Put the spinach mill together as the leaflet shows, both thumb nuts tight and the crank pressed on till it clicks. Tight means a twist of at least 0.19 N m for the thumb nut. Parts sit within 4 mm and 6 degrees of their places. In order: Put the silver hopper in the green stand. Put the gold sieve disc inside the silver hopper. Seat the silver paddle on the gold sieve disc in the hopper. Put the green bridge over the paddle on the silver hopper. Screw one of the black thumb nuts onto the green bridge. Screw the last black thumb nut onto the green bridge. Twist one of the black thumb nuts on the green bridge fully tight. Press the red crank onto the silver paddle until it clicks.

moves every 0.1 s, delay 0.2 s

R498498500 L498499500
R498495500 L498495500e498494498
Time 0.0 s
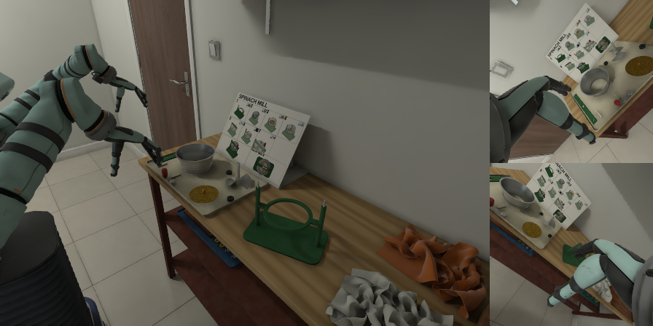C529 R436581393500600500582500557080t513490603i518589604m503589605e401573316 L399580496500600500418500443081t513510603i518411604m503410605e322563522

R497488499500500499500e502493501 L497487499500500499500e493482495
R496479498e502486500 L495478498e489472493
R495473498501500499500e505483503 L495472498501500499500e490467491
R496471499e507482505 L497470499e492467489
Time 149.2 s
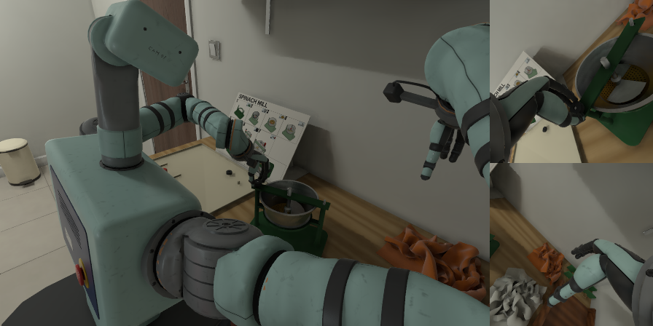C529 R580556351500600500576500565080t513490603i518589604m503589605e551548272 L510611423500600500429500429023t513479605i518444606m503444606e452571469

L498499500t500499500i500503499m500502500
L498499500500503500500t500493499i499508498m500501499
L498499499500520500500t501487498i499511497m500502498
L498499499499539500500e470554508
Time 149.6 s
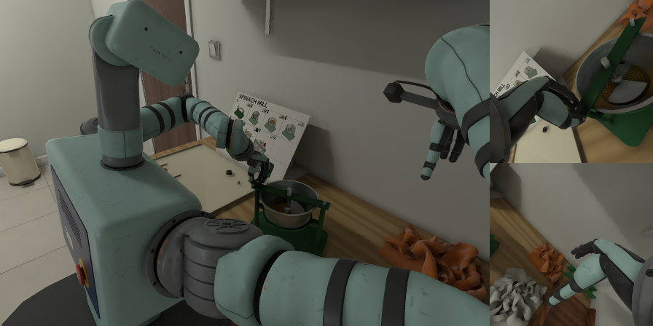C529 R580556352499600500576500565080t513490603i518589604m503589605e551548272 L510611423500600500430500429021t513481604i518447606m503449606e452571469

L498499500499547500500t501488497i500512496m501504498
L498499500500549499500t501487497i499513496
L498499500500549499500e476536497
L498499500500549499500
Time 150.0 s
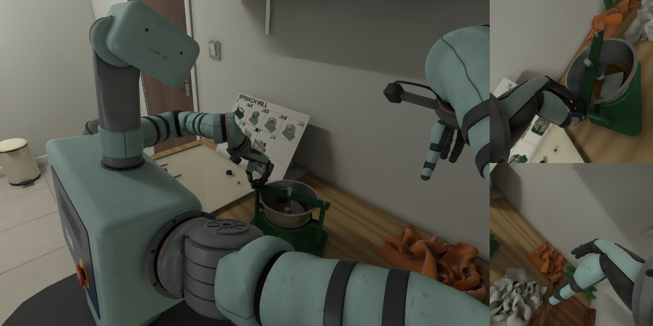C529 R580556352499600500576500565080t513490603i518589604m503589605e551548272 L510611423499600499404498471019t513479604i518447606m503449605e442588471

L498499500500549499500e495519494
L498499500500549499500i500514495
L498499500499549500500e514505494
L498499501499549500500
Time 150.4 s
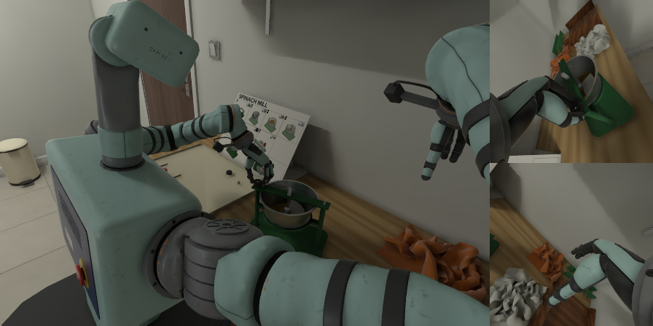C529 R580556351500600500576500565080t513490603i518589604m503589605e551548272 L510611422499600500410499544018t514478604i517446607m504448605e435599470

L498498501500549500500e525493493
L498498501500549500500
L498499501500549500500
L498499501500545500500
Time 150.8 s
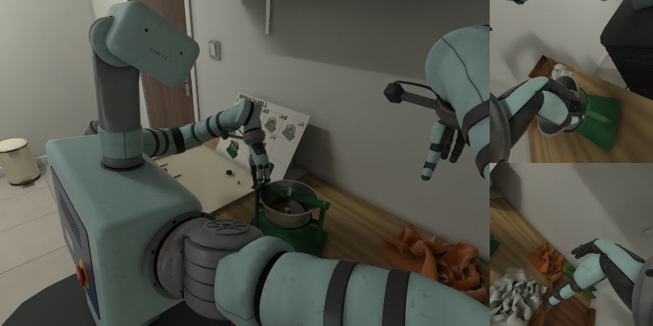C529 R580556351500600500576500565080t513490603i518589604m503589605e551548272 L510611422499600500464500593018t514478604i519447606m504448605e443599467

L499498501500528500500
hold
hold
hold
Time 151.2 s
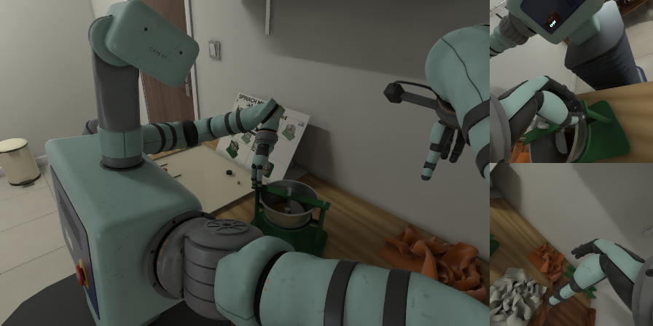C529 R580556351500600500576500565080t513490603i518589604m503589605e551548272 L510611422500600500524501597018t514478604i519447606m504448605e453592464

Lt499491498i499510497m500504499
Lt500497499i500504499m500501499
Lt500501500i500499500m500499500
Lt500501500i500499500m500498500
Lt500502500i500499500m500498500
Lt500503500i500499500m500498500
Lt500506500i500494499m500493500
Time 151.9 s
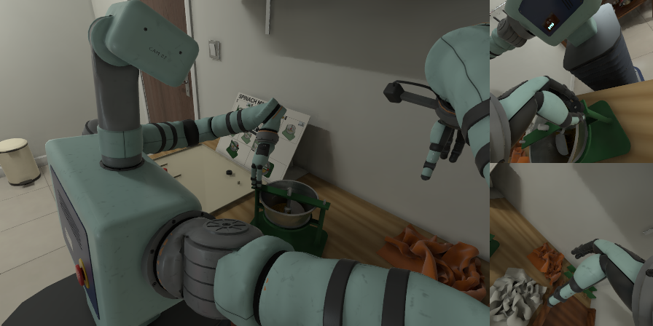C529 R580556352500600500576500565080t513490603i518589604m503589605e551548272 L510611422499600500525500597022t514479605i519444607m504446606e454591464

Li499491498m500492500
Lt499502500i499493499
Li499498500
L498499500500497499500
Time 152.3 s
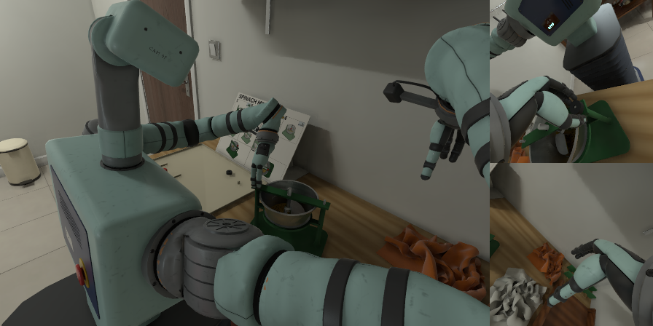C529 R580556352500600500576500565080t513490603i518589604m503589605e551548272 L510611422499600500525500597033t514484605i519438605m504439606e454591464

L498499500500480499500e489514502
L498499500500461500500
L498498501500453500500
L499498501500452500500e473515506
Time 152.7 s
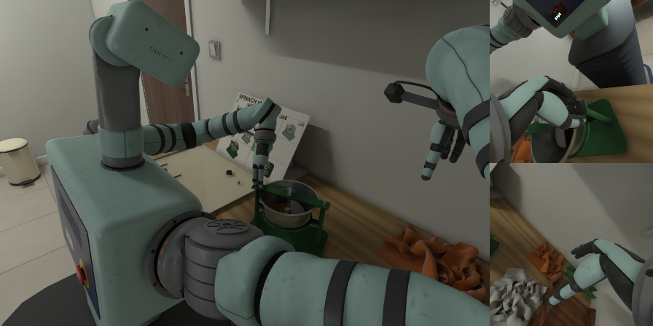C529 R580556351499600500576500565080t513490603i518589604m503589605e551548272 L510612422500600500503500600034t513484605i518437606m504437606e451594465

L499499500500452500500
L499499500500452499500e477505506
L499499500500452499500
L498499500500452499500e490493506
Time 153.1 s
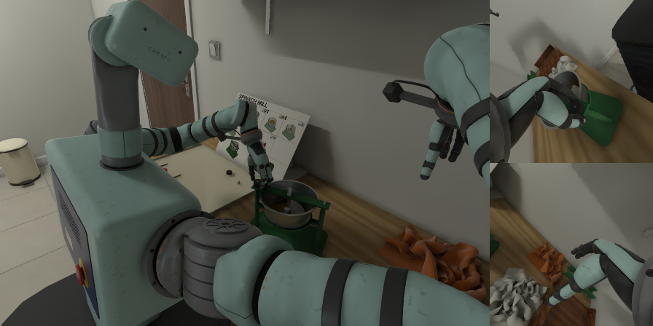C529 R580556352500600500576500565080t513490603i518589604m503589605e551548272 L510611423499600501435499576034t513484605i518438606m504437606e439599468

L498498500500452499500
L499498500499452500500e509481504
L499498500499452500500
L499498499500452500500
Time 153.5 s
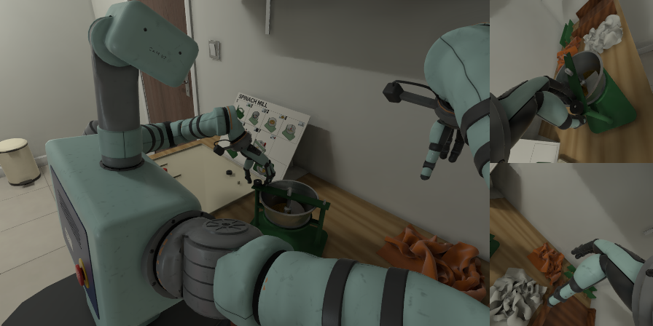C529 R580556352500600500576500565080t513490603i518589604m503589605e551548272 L510612423499600501401499512034t513484605i518438606m504437606e435596471

L499498499500454500500
L499498500500459500500
L498498501500473500500e521470492
L498498500501487500500
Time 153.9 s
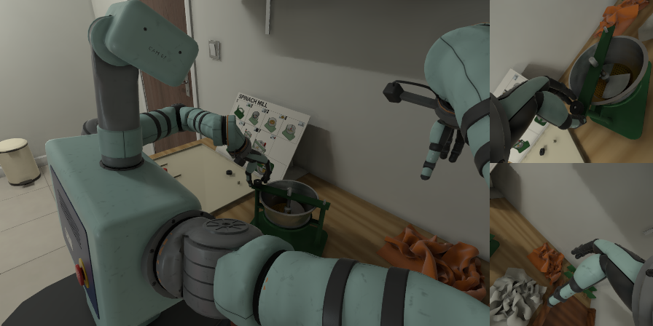C529 R580556352500600500576500565080t513490603i518589604m503589605e551548272 L510612423500600499417499444034t513484605i518438606m504437606e445580471

L498498500500495500500
hold
hold
hold
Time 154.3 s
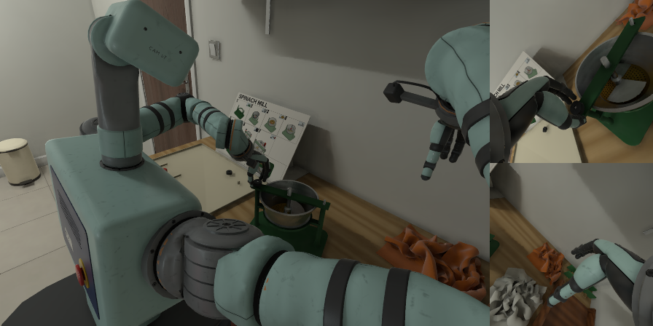C529 R580556352500600500576500565080t513490603i518589604m503589605e551548272 L510611423500600500429500429034t513484605i518438606m504437606e451571469

hold
hold
Lt500497500i500505500m500503500
Lt500494500i500507500m500506500
hold
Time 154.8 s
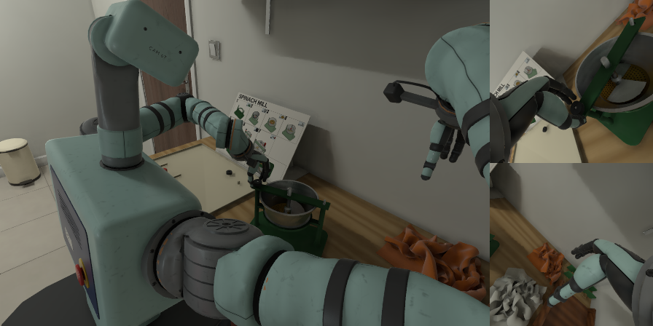C529 R580556351500600500576500565080t513490603i518589604m503589605e551548272 L510611423500600500429500429034t513484605i518438606m504437606e451571469

Lt500495500i500507500m500506500
Lt500501500i500507500m500506500
Lt500501500i500503500m500506500
Li500502499m500506500
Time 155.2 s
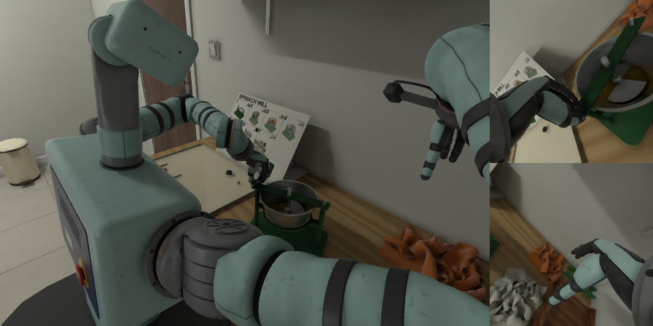C529 R580556352500600500576500565080t513490603i518589604m503589605e551548272 L510611423500600500429499429023t513480605i518444606m504443606e451571469

Lm500506500
L498499499500503500500t500498500i500503499m500502500
L498499499500520500500t500493498i499508498m500502498
L498499499500539500500t501487497i499511497m500503497e470553508
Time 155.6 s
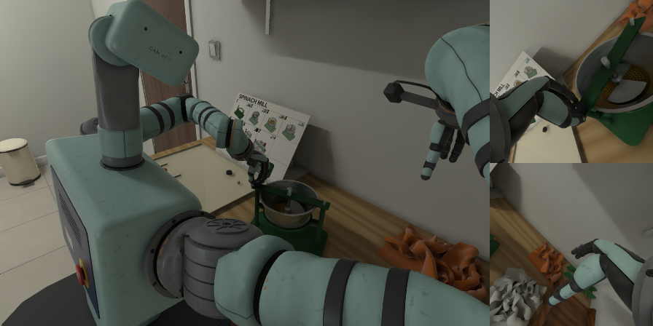C529 R580556352500600500576500565080t513490603i518589604m503589605e551548272 L510611423500600500429500429021t513481605i518446606m504449606e451571469

L498499499500548499500t501485496i499513496m500505497
L498499500500549499500
L498499500500549499500t500487497e476535498
L498499499500549499500
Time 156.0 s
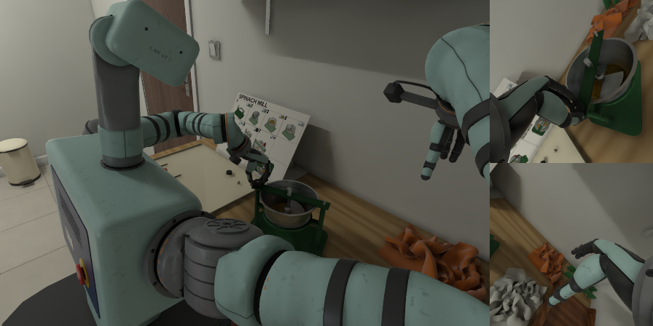C529 R580556352499600500576500565080t513490603i518589604m503589605e551548272 L510611423499600500404499471018t513478604i518446606m503449605e441587471

L498499500499549499500e495519494
L498499500499549499500
L498499500500549499500e514506493
L498499500500549500500
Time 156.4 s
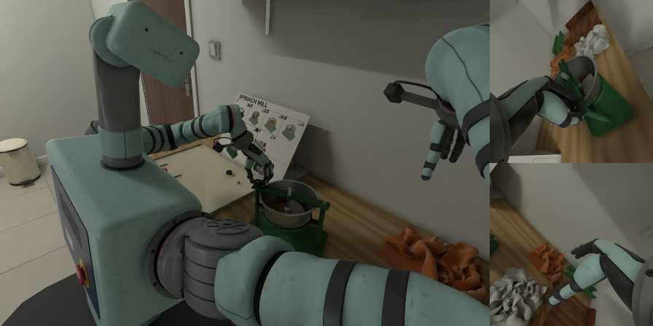C529 R580556351500600500576500565080t513490603i518589604m503589605e551548272 L510611422499600500410499544018t513478604i518446606m503449605e435599470

L498499500500548500500
L498499501500548500500e529489492
L498498501500548500500
L499498500500545500500
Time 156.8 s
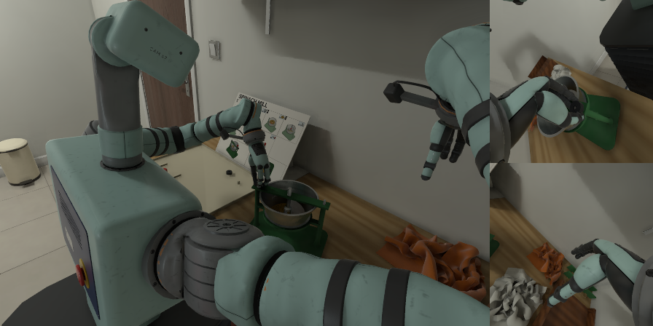C529 R580556351500600500576500565080t513490603i518589604m503589605e551548272 L510612422500600500465500594018t513478604i518447606m503449605e442598467

L499499501500527500500
L499499501500508500500
L498498501501501500500
hold
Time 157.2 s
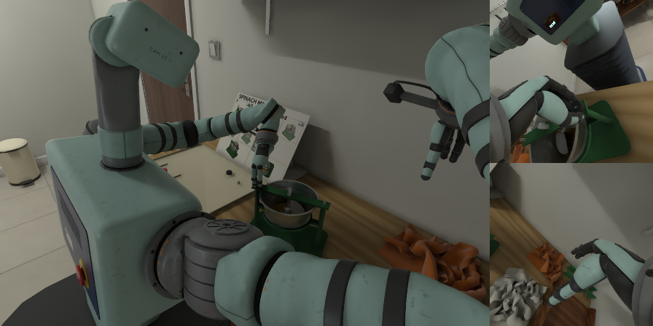C529 R580556351500600500576500565080t513490603i518589604m503589605e551548272 L510612422500600499524501597018t513478604i518446606m503449605e453592464

L499499501t500491497i499510497m501504498
Lt500497499i500503499m500502499
Lt500501500i500499500m500499500
Lt500501500i500499500m500499500
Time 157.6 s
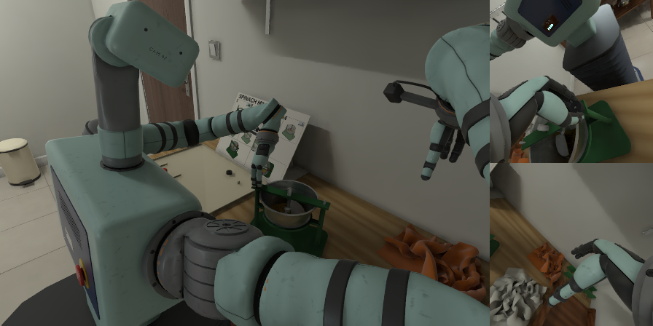C529 R580556351500600500576500565080t513490603i518589604m503589605e551548272 L510612422500600500526500597019t513479604i518446606m503449605e454591464

Lt500502500i500499500m500498500
Lt500503500i500498500m500498500
Lt500506500i500494499m500493499
Lt500505500i499492499m500489499
Lt500502500i499494499m500492500
Li500498500
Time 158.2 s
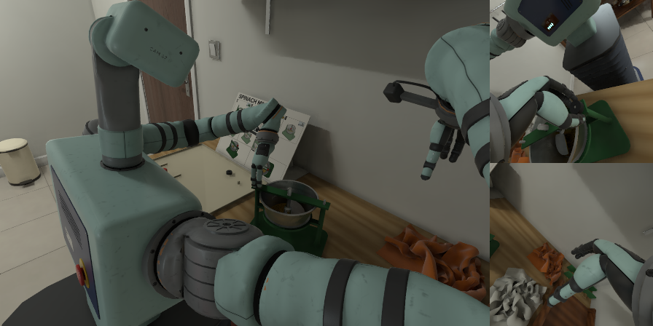C529 R580556352500600500576500565080t513490603i518589604m503589605e551548272 L510612422500600500526500597028t513483604i518441606m503443605e454591464

L498498500500497500500m501500500
L498498500500480500500e488513502
L499499500500461500500i500501500
L498499501500453499500
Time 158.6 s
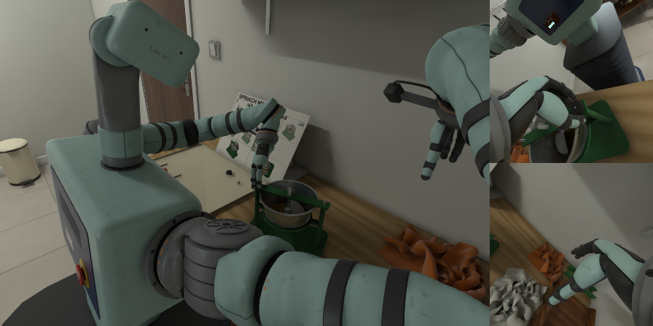C529 R580556351499600500576500565080t513490603i518589604m503589605e551548272 L510611422500600500519500598034t513484604i518437605m503437605e453591464

L498499501500451499500
L499499500500452499500e474511506
L499499500499452499500
L499498500499452500500e483500506
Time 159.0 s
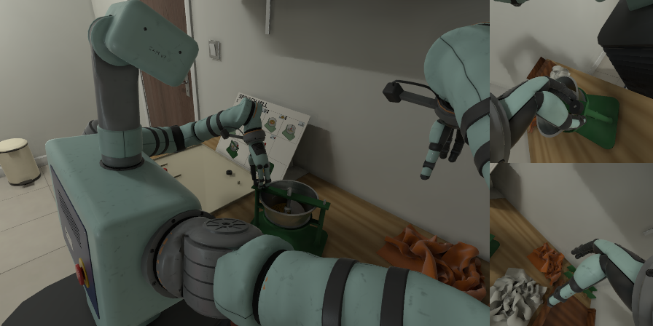C529 R580556352500600500576500565080t513490603i518589604m503589605e551548272 L510612423500600501450499587034t513484604i518438605m504438605e441598468

L499498500500452500500
L499499500500452499500e500487505
L498499500500452499500
L498498499500451500500e520473502
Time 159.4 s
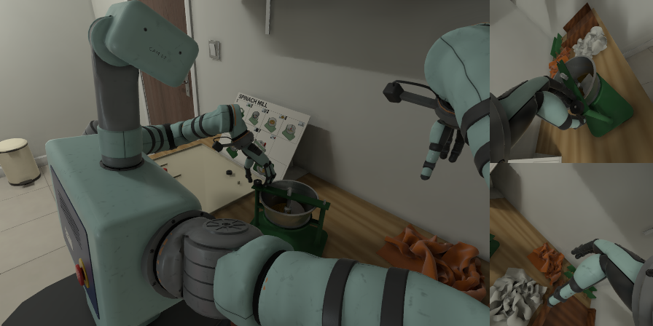C529 R580556352500600500576500565080t513490603i518589604m503589605e551548272 L510612423499600501405499530034t513484604i518438605m504438605e434597471

L499498499500452500500
L499498499500454500500
L499498500500459500500
L499498501500473500500
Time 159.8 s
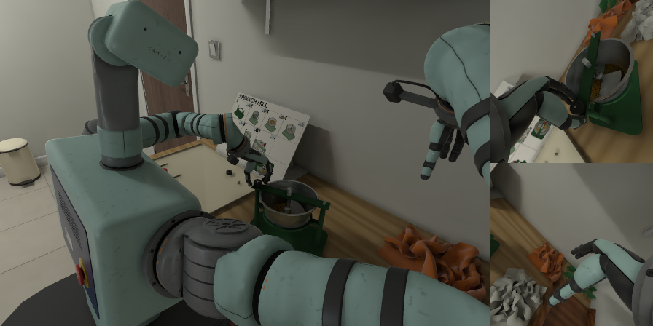C529 R580556352500600500576500565080t513490603i518589604m503589605e551548272 L510612423500600500409500458034t513484604i518438605m504438605e442586471

L498498500500487500500
L498498500500495500500
hold
hold
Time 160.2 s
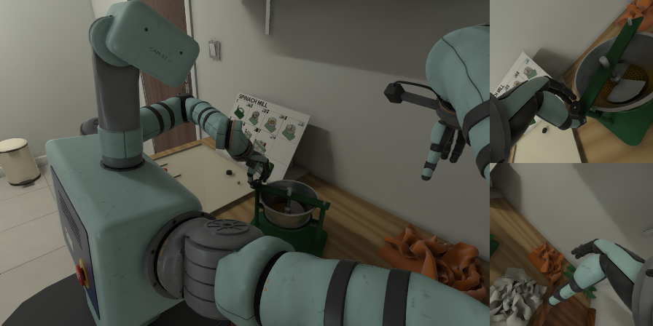C529 R580556351500600500576500565080t513490603i518589604m503589605e551548272 L510612423500600500429500430034t513484604i518438605m504438605e451571469

hold
hold
hold
Lt500498500i500503500m500502500
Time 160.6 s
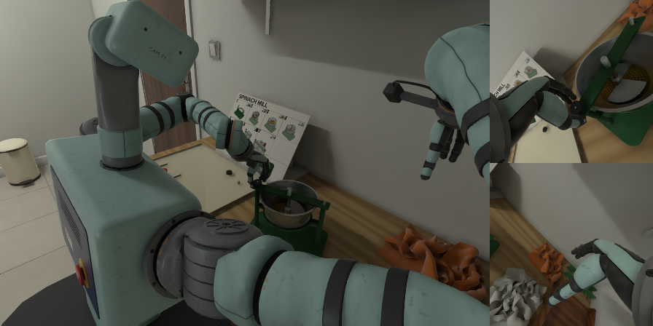C529 R580556352500600500576500565080t513490603i518589604m503589605e551548272 L510612423500600500429500429034t513484604i518438605m504438605e452570469

Lt500496500i500505500m500504500
Lt500496500i500505500m500504500
Lt500496500i500506500m500504500
Lt500496500i500506500m500504500
Lt500501500i500506500m500504500
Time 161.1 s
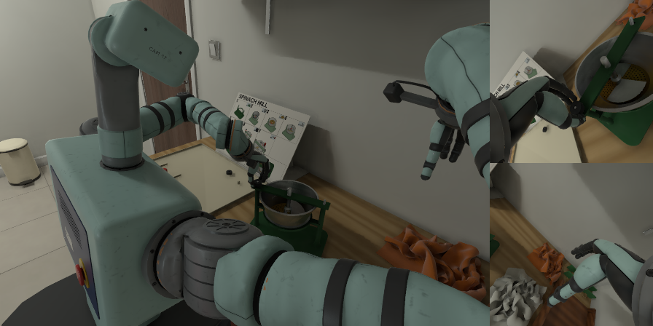C529 R580556352500600500576500565080t513490603i518589604m503589605e551548272 L510612423500600500429500429027t513481604i518442605m504441605e452570469

Li500501500m500504500
Lm500504500
Lm500504500
Lm500504500
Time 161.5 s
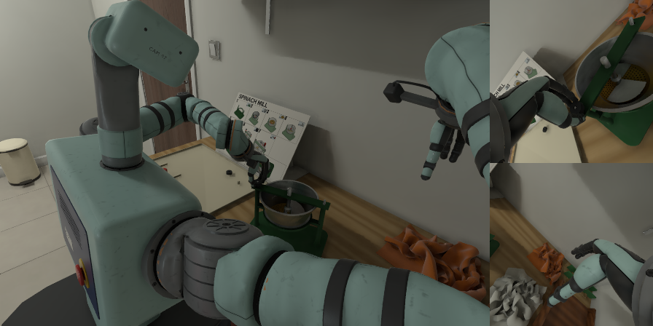C529 R580556352500600500576500565080t513490603i518589604m503589605e551548272 L510612423500600500429500429023t513481604i518446606m504445605e452570469

L498498500500504500500m500505500e497510501
L498499499500523500500t500496500i500504499m500500499e483536506
L498499499500543500500t500491499i499507498m500501499
L498499500499551500500t501487497i499510497m500503498
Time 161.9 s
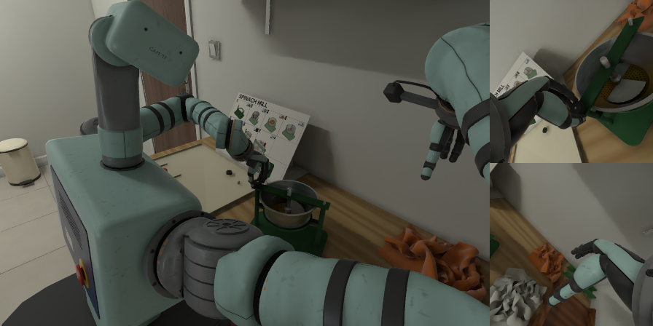C529 R580556351500600500576500565080t513490603i518589604m503589605e551548272 L510611423500600500428500431022t513481604i518445606m504448606e451572469

L498499500500553499500t501487497i499511497m500505498e468546499
L499499499500553498500
L499499499499554499500t500489497e488525495
L499499499499554500500
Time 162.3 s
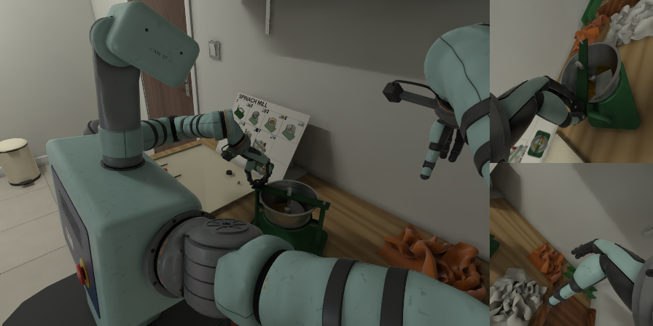C529 R580556352500600500576500565080t513490603i518589604m503589605e551548272 L510612423499600500400499496018t514478604i517445606m503448605e437593471

L499499500500553499500e512508493
L498498500500553499500
L498498499500552500500e527494492
L498498499500550500500
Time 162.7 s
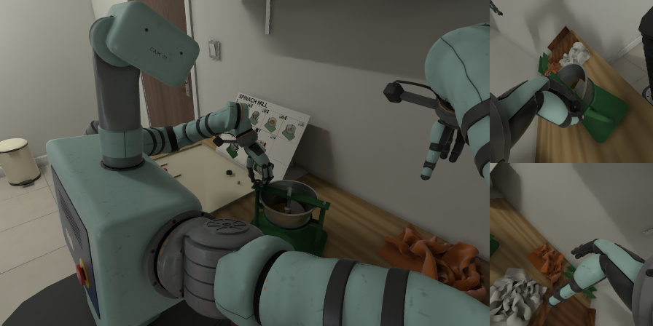C529 R580556352500600500576500565080t513490603i518589604m503589605e551548272 L510612423500600500429500571018t513478604i517446606m503449605e437600469

L498498500500545500500
L498498500500530500500
L498498500500514500500
hold
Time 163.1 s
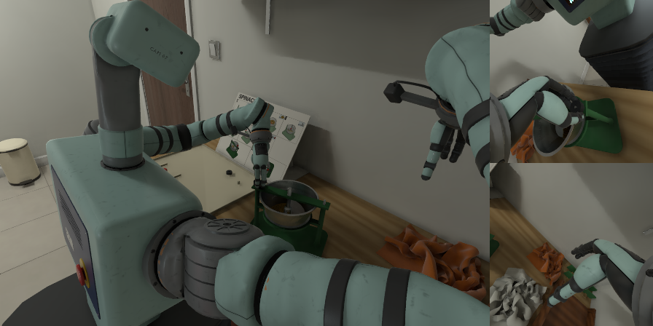C529 R580556352500600500576500565080t513490603i518589604m503589605e551548272 L510612422500600500497500600018t513478604i517446606m503449605e448595466

Lt499494498i500508497m500502499
L498498501t499492498i500509497
Lt499491498i500510497
Lt500489498i499511497m501503499
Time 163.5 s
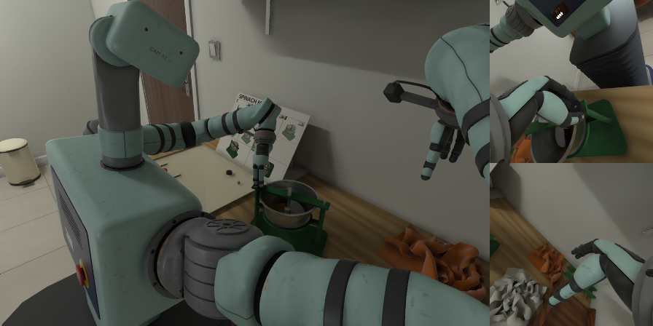C529 R580556352500600500576500565080t513490603i518589604m503589605e551548272 L510612422500600499510501599018t513478604i518446606m503449605e451593465

hold
hold
hold
Lt500492498i500509497m500503499
Lt500497499i500503499m500501499
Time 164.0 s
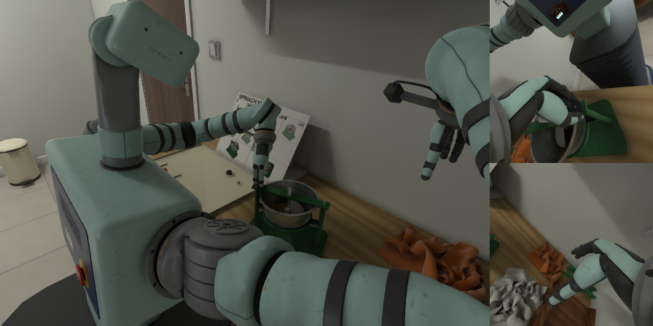C529 R580556351500600500576500565080t513490603i518589604m503589605e551548272 L510612422499600500510500600019t512478604i518445606m503448605e451593465

Lt500501500i500499500m500499500
Lt500501500i500499500
Lt500502500i500498500m500498500
Lt500503500i500498500m500498500
Lt500506500i500494500m500492500
Lt500507500i500492499m500488499
Lt500504500i500494499m500491499
Lm500496500
L498497500
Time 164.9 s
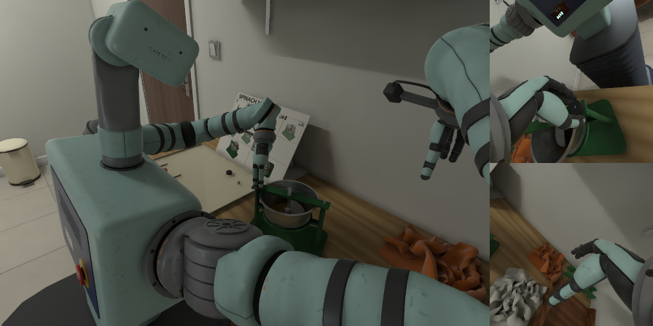C529 R580556352500600500576500565080t513490603i518589604m503589605e551548272 L510611422500600500510500600035t512485604i518437606m503438605e451593465

L498487503500499500500
L499478508500497499500i500501500
L499483520500491499500
L499492531500486500500e486498507
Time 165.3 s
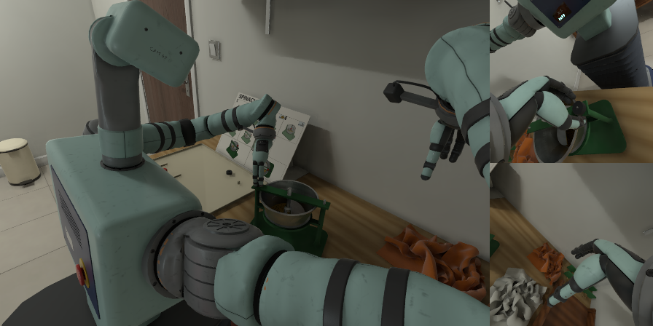C529 R580556352500600500576500565080t513490603i518589604m503589605e551548272 L510608424500600500508500600037t512485604i518435605m503436605e451591466

L500499537500483500500e484503507
L500503538500482500500e483503507
L499504538501483500500e484503506
L499505538501483500500
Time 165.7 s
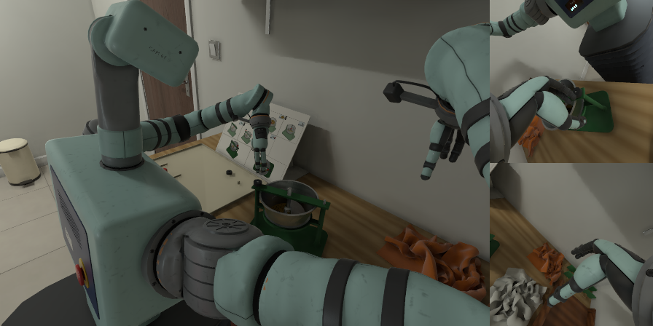C529 R580556352500600500576500565080t513490603i518589604m503589605e551548272 L510606437500600499486501599037t512485604i518436605m503436605e445589469

L497507537501482500500
L495508536501482500500
L492510535500482499500
L490512534500482499500
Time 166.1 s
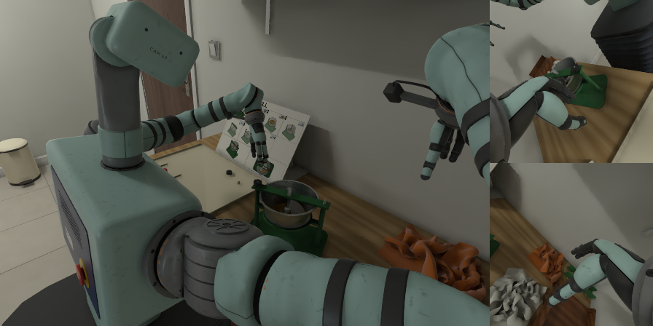C529 R580556352500600500576500565080t513490603i518589604m503589605e551548272 L510609454500600500460500592037t512485604i518436605m503436605e437591472

L488515533501483500500
L486516533501483500500
L483517532501483500500
L481520531501482500500e478514497
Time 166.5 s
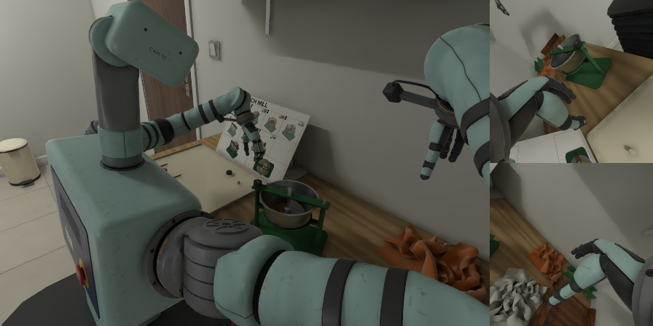C529 R580556352500600500576500565080t513490603i518589604m503589605e551548272 L506615470500600500437500577037t512485604i518436605m503436605e428594473

L479522530501482500500
L477523529500483500500
L476524530500483500500
L476525529501483500500
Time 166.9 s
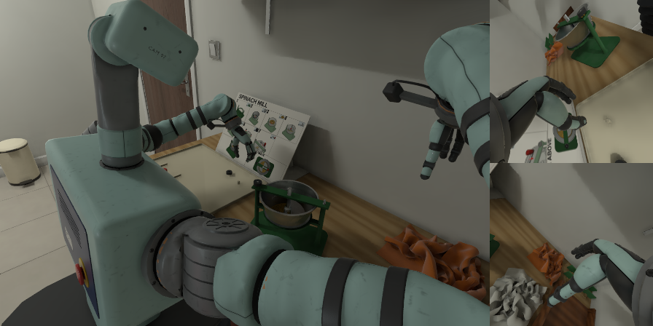C529 R580556352500600500576500565080t513490603i518589604m503589605e551548272 L498625484500600500418500557037t512485604i518436605m503436605e417599472

L477525527501483500500
L480524524501485500500
L486519517501490500500
L492514509501494500500
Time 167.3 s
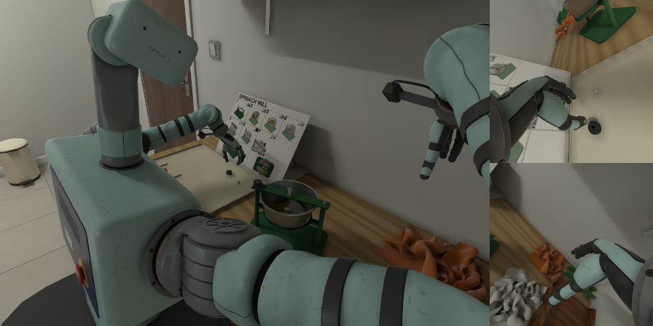C529 R580556352500600500576500565080t513490603i518589604m503589605e551548272 L488637497500600500406500534037t512485604i518436605m503436605e407604470

L496508503
L498503500500499500500
hold
hold
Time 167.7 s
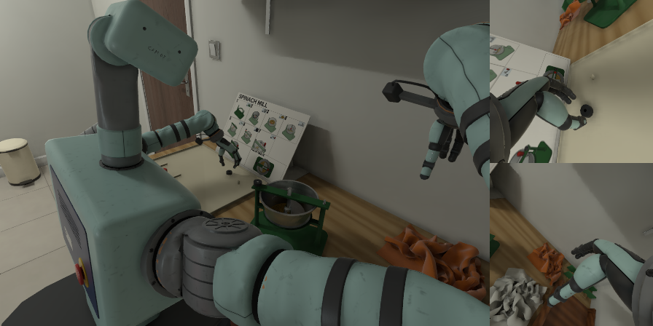C529 R580556352500600500576500565080t513490603i518589604m503589605e551548272 L485643501500600500403500526037t512485604i518436605m503436605e403607468

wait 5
L500498499
hold
hold
hold
L500507499
L500515499
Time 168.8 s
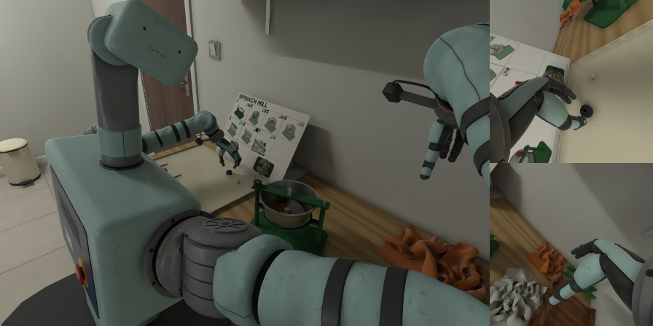C529 R580556352500600500576500565080t513490603i518589604m503589605e551548272 L485643501500600500403500526037t512485604i518436605m503436605e404607468

L499515499
L499512499
L499507499
L499502499
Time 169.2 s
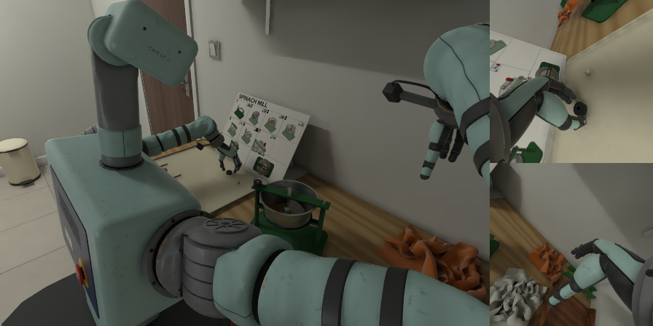C529 R580556352500600500576500565080t513490603i518589604m503589605e551548272 L485649501500600500403500526037t512485604i518436605m503436605e404610467

hold
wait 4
Lt500495500i500504500m500505500
hold
Li500504500m500505500
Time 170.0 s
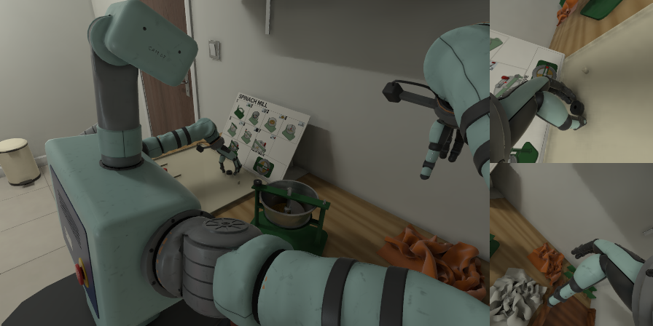C529 R580556352500600500576500565080t513490603i518589604m503589605e551548272 L485651501500600500403500526037t512485604i518436605m503436605e404611467

Lt500496500i500504500m500505500
Lt500496500i500504500m500505500
Li500504500m500505500
Lt500496500i500504500m500505500
